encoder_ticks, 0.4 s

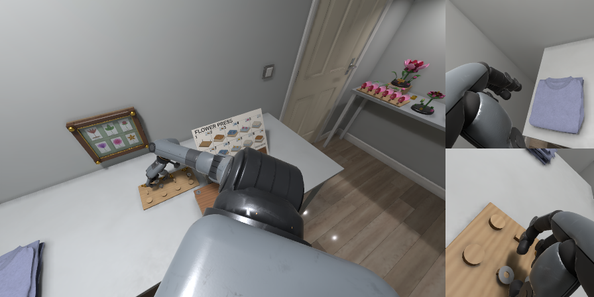R joints 18 38 -5 60 73 -65 -70, 552 -426 44, -1 -1 -100, 64 76 -1, 20, tips 17 21 108, 26 71 110, 6 44 75, -13 40 67. L joints 67 74 -29 132 78 -101 68, 496 162 578, 0 0 -100, -100 0 0, 96, tips 17 13 122, 29 -106 123, 6 -107 125, -18 -107 121. Torso joints 814. Base. Head -70 45. Camera 78 -77 772, 25 -67 -70, -94 -35 0
2251,2481,1994,2734,2884,1310,1253,20,17,21,108,26,71,110,6,44,75,-13,40,67,2815,2886,1718,3549,2940,901,2816,96,17,13,122,29,-106,123,6,-107,125,-18,-107,121,814,0,0,2048,1255,2555

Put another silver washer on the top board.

2268,2467,1989,2683,2887,1327,1218,20,17,21,107,26,71,109,6,44,75,-13,40,66,2815,2886,1718,3549,2940,901,2817,96,17,13,122,29,-106,123,6,-107,125,-18,-107,121,814,0,0,2048,1256,2555
